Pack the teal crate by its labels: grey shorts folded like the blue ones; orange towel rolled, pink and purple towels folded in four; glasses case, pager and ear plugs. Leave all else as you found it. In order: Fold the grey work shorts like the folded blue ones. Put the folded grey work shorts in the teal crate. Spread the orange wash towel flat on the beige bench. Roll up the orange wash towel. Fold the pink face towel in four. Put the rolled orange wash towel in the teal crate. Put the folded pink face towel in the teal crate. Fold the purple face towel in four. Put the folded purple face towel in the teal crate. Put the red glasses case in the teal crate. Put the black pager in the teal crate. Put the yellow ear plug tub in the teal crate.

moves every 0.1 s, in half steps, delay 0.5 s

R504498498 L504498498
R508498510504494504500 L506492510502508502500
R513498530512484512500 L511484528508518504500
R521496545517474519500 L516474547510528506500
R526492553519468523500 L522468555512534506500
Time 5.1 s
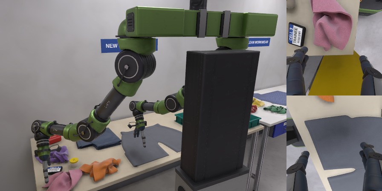C516 R492669574500600500461500592126t500425646i512574647m488574647e544587532 L369669488500600500539500408126t500575645i512426647m488426647e439596467

R530488553521466521500 L526466557512536508500
R532486551521466519500 L528464555512536508500
R537484545521466517500 L530464553512536508500
R539480541522464515500 L532462551512538506500
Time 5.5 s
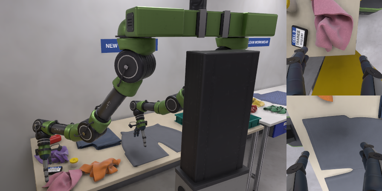C516 R492669577496600503457496590126t500425646i512574647m488574647e545588532 L370668491499600502534502406126t500575645i512426647m488426647e440597467

R543476539522464511500 L534460547510538508500
R547474536522464509500 L539458545510538508500
R551472532522466507500 L541456543508538508500
R555470528522466505500 L545456541508538508500
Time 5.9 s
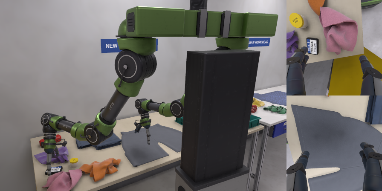C516 R496667586483598513442480579126t500425646i512574647m488574647e552594529 L373662501496600509515509402126t500575645i512426647m488426647e446600468

R557468524522466501500 L545454537508538508500
R561466520522466499500 L547454534508538508500
R564464514520466497500 L549454532506536510500
R568462510518466495500 L551452528506536510500
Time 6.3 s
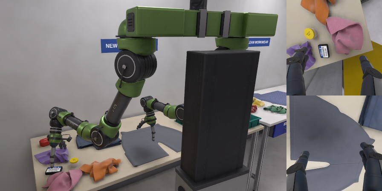C516 R503663593474594520429467563126t500425646i512574647m488574647e558599526 L379656509494599515493515401126t500575645i512426647m488426647e453604467

R572460506518466493500 L553452526504536510500
R574460504518468491500 L553450522504538510500
R578460501516470489500 L555450518504538510500
R580458495516470487500 L556448514504536510500
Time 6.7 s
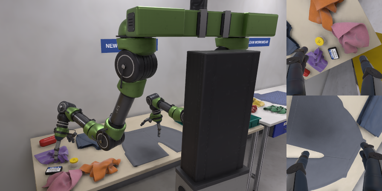C516 R512658597468591525419460544126t500425646i512574647m488574647e565604521 L386649515494598521471518406126t500575645i512426647m488426647e459607466

R584456491515470484500 L556448512504536512500
R584454487515472482500 L556446510502536512500
R589452483513474480500 L558446506502536512500
R591452479513474478500 L558446502502536512500
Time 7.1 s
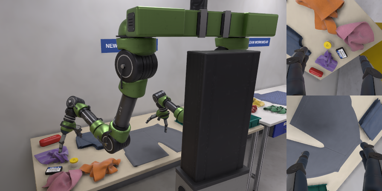C516 R523652599467590528411460524126t500425646i512574647m488574647e571608516 L394642519493597524452518414126t500575645i512426647m488426647e466609464

R593450473511476476500 L558446498502534514500
R595448469511478474500 L558446494500534514500
R595448465509478474500 L558444490500534514500
R597446461507480472500 L558446488500534514500
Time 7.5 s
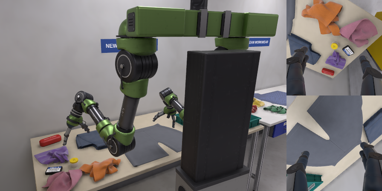C516 R538644597470591530405468503126t500425646i512574647m488574647e579611508 L404632522491596528432515428126t500575645i512426647m488426647e473612461

R600444455505482470500 L557444484499534516500
R600442451505484470500 L557444482499532516500
R581454459503488476500 L547454484500526512500
R551472472 L528472489500516508500
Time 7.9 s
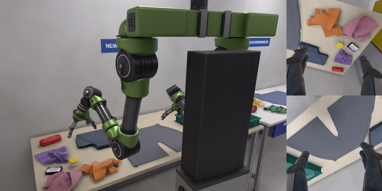C516 R551637593477592532403479490126t500425646i512574647m488574647e583613503 L412625522490595529420510441126t500575645i512426647m488426647e477613458

hold
R508496496500500496500
L500498498
hold
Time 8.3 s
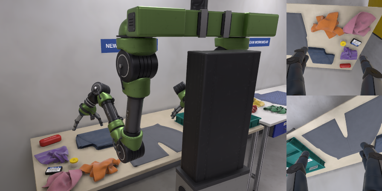C516 R567628586488594533402495480126t500425646i512574647m488574647e587615495 L421616519487594531410502456126t500575645i512426647m488426647e482614453

R500496496 L502496496
R502486496e500488502 L502486496e498488502
R502470496e500472502 L502470498e498472502
R502454498e500456502 L500454498e498456504
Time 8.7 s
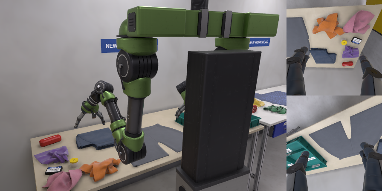C516 R572626584492594533403500478126t500425646i512574647m488574647e589615492 L423613519486594532408500461126t500575645i512426647m488426647e484615451

R500448500e500448502 L500448498e500448502
R500454498e500450500 L502454498e500450500
R500468498e500466500 L502468498e500466500
R502484498 L502484498
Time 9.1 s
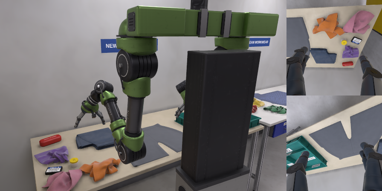C516 R572624584492594533403500478126t500425646i512574647m488574647e589614492 L423611518487594532408500461126t500575645i512426647m488426647e484613452

hold
hold
hold
hold
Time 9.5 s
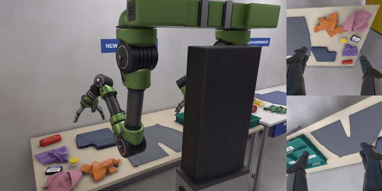C516 R572617584492594533402500478126t500425646i512574647m488574647e589606492 L423604519487594532408500461126t500575645i512426647m488426647e484606451

hold
B501499501
B504495505
B510488511
B516481517
B522475523
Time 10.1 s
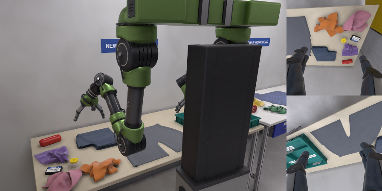C516 R572616584492594533402500478126t500425646i512574647m488574647e589605492 L423604519487594532408500461126t500575645i512426647m488426647e484605451

B527470528
B532464533
B536460538
B539457542
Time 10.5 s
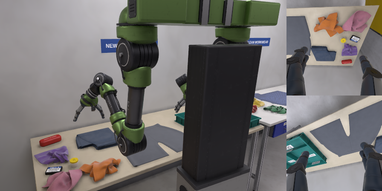C516 R570615588492594534403500476126t500425646i512574647m488574647e590605499 L423604518486594532409500459126t500575645i512426647m488426647e486605455

B542454545
B544451547
B546450548
R502500500 B546449548
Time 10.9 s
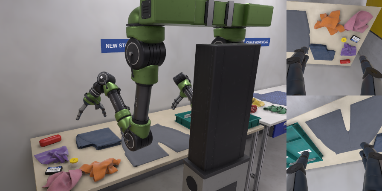C516 R565616607489594532406500467126t500425646i512574647m488574647e593605522 L425603525483594530413500451126t500575645i512426647m488426647e494605468

B545450548
B544451547
B543454545
B539457542
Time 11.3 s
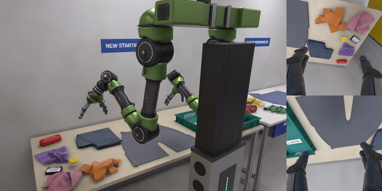C516 R553616634484594530411500454126t500425646i512574647m488574647e592605554 L426603532479594527421500439126t500575645i512426647m488426647e503605486

B535460538
B531464533
B527470528
B521476523
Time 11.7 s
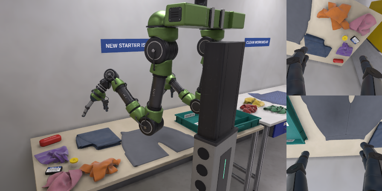C516 R539616657480594528418500443126t500425646i512574647m488574647e589605578 L426603541475594524429500429126t500575645i512426647m488426647e508605501

B516482517
B510488511
hold
hold
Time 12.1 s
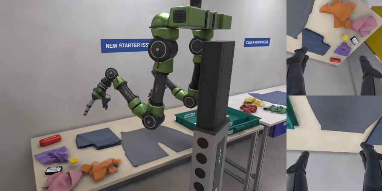C516 R522616678477594525426500433126t500425646i512574647m488574647e582605608 L425603548473594521439500421126t500575645i512426647m488426647e512605520

hold
hold
hold
hold
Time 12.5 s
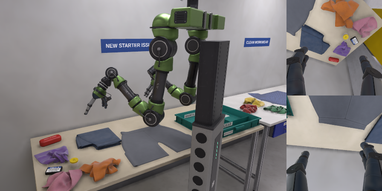C516 R516616685476594524429500429126t500425646i512574647m488574647e579605616 L425603551472594519443500418126t500575645i512426647m488426647e512605525

hold
hold
hold
hold
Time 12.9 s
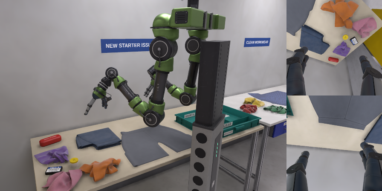C516 R516616684476594524429500429126t500425646i512574647m488574647e579605616 L425603549472594520443500418126t500575645i512426647m488426647e512605525

hold
hold
hold
R482506503500504508500 L502508508506496500500t500499500
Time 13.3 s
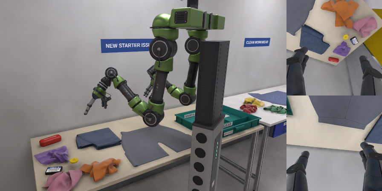C516 R515616685476594524429500429126t500425646i512574647m488574647e579605616 L425604550472594520443500418126t500575645i512426647m488426647e512605526

R464510505501508518500t500504502i500497501m500497501 L504516514514490498500t500495502i500504502m500504502
R450514506501510524500t500502500i500498500m500498500 L503522520518486499500t500498500i500503500m500503500
R444514506501512526500t500507503i500494502m500494502 L503524522520486499500t500493503i500506502m500506502
R442514506499512528500t500501499i500499499m500499499 L503526522522486497500t500499499i500501499m500501499
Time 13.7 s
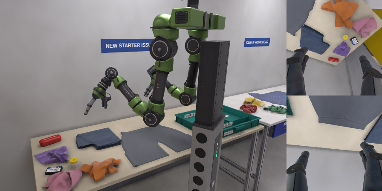C516 R516616685476594524429500429126t500425646i512574647m488574647e579605616 L425604550472594520443500418126t500575645i512426647m488426647e512605526

R444514506499512528500t500505501i500496501m500496501 L503526522522484497500t500495501i500503501m500503501
R444514504497512530500t500516503i500488503m500488503 L503526520522484497500t500485503i500511503m500511503
R446514504497514530500t500500499i500500499m500500499 L503526520520482497500t500500499i500499500m500499500
R446512502497516528500t500504501i500495501m500495501 L505524518520482497500t500496501i500504501m500504501
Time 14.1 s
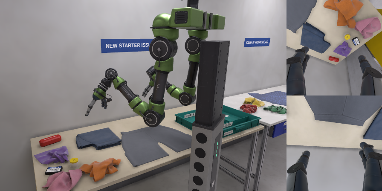C516 R511617685470592525427495432126t500427647i512572647m488572647e578605616 L425606552471593524446505416126t500572646i512428648m488428648e513605525

R448512502495516528500t500493497i500504498m500504498 L505524518520482495500t500507497i500496497m500496497
R448512502495516528500t500501500i500499500m500499500 L505524518520482495500t500499500i500499500m500499500
R450512502493516528500t500510501i500493501m500493501 L505524516520482495500t500487502i500508502m500508502
R450510500493516528500t500499499i500501499m500501499 L505524516520480495500t500502499i500498499m500498499
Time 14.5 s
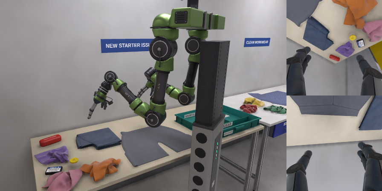C516 R501620687458587527424483437114t500435648i512566648m488566648e576605617 L425610556470590532454516413114t500565648i512434649m488434649e515605524

R452510500493518528500t500507501i500494501m500494501 L508524514518480495500t500494501i500506501m500506501
R454510500491518528500t500494497i500503498m500503498 L508524514518480495500t500507497i500495497m500495497
R456512499491518528500t500502500i500498500m500498500 L508524514518480493500t500503498i500499498m500499498
R458512499489518526500t500496498i500503498m500503498 L508524512518480493500i500499498m500499498
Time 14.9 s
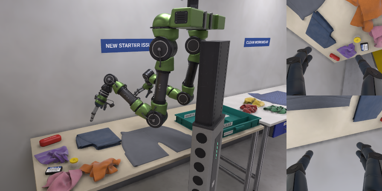C516 R490622688446579530423468445112t500435647i512564648m488564648e574605618 L425614560469586540465528411114t500564647i512434648m488434648e517606523

R460512499489520526500t500504500i500497500m500497500 L508526510518478493500t500495500i500503500m500503500
R460510499489520526500t500498499i500501499m500501499 L508526510516478493500t500482502i500513502m500513502
R462510499487522526500t500505500i500496500m500496500 L508524508516478493500t500499500i500501500m500501500
R464510499487522526500t500499499i500500499m500500499 L510524508516478493500t500496500i500505500m500505500
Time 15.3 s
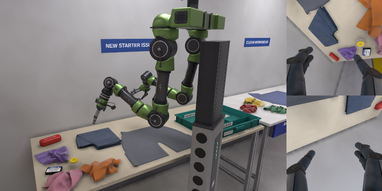C516 R482624688438571533423454455105t500439647i512561648m488561648e573604619 L426619562467583545476538411108t500562647i512436648m488437648e519606522

R464512499485522526500t500505500i500496500m500496500 L510524506516478491500t500507498i500495498m500495498
R466512497485522524500t500498500i500501500m500501500 L510526506516476491500t500500499i500500499m500500499
R468512497485522524500t500499500i500500499m500500499 L510526506514476490500t500503499
R470514497483524521500t500499500i500500499m500500499 L512526504514476490500t500498500i500502500m500502500
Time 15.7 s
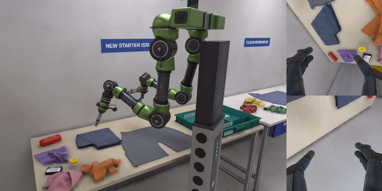C516 R475626688432564536427441466105t500439646i512561647m488561647e571604620 L427623564464580549488548413094t500554647i512443648m488443648e521606521

R472514497483524521500t500502499i500498500m500498500 L512526504514476490500t500501500i500499500m500499500
R474514497483526521500t500506500i500495501m500495501 L512526502514476490500t500497500i500502500m500502500
R474516497483526521500t500501499i500498500m500498500 L512526502512476488500t500500499
R476516497481526521500t500503500i500495500m500495500 L514526500512474488500t500494500i500505500m500505500
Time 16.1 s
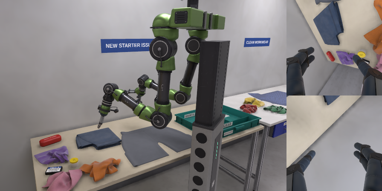C516 R469627688429558539431430479100t500442646i512558647m488558647e570604620 L428626566462577551500555416100t500558646i512441647m488441647e522606521

R478518497481526521500t500500499i500500499m500500499 L514526500512474488500t500500499i500502500m500502500
R480518495479526519500t500501500i500499500m500499500 L514526498512474488500t500495500i500504500m500504500
R482520495479526519500t500501500i500499500m500499500 L514526498510474488500t500501500i500499500m500499500
R482520495479528517500i500499500m500499500 L516528497510474488500i500501500m500501500
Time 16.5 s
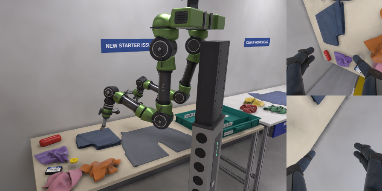C516 R464630688428553544439421494097t500443646i512557647m488557647e568603621 L429631567459575552514561422098t500557646i512442647m488442647e525606520

R484520493479526517500 L516528497508476488500
R490514496484520511500 L512520498506482490500
hold
R500502498 L504502500502496498500
